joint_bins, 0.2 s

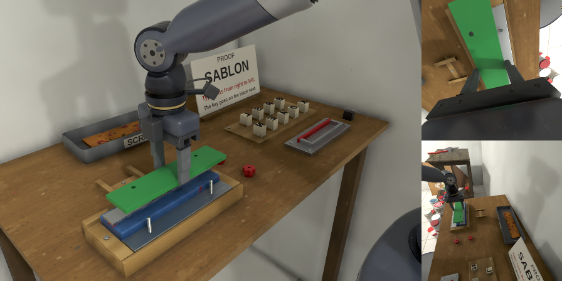R joints -29 39 77 0 63 -63, 493 241 102, 0 0 -100, -100 -3 0, 58. Torso joints 488. Base. Camera 44 571 455, 64 -61 -47, -69 -72 -1

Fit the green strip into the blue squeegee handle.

124 124 138 128 122 132 116 128 128 128 128
